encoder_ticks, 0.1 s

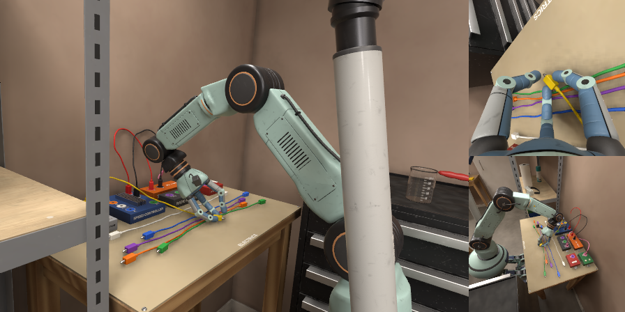R joints 3 28 87 -20 94 -24, 375 -108 21, -63 -32 -71, 63 32 -70, 23, tips 0 -20 147, 17 9 147, -17 10 147. Torso joints 127. Base. Camera -112 595 356, 53 -83 -19, -83 -55 8
2081,2361,3035,1818,3118,1775,23,0,-20,147,17,9,147,-17,10,147,127,0,0,2048

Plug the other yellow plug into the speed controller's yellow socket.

2082,2367,3034,1819,3114,1776,23,0,-20,147,17,10,147,-17,10,147,127,0,0,2048
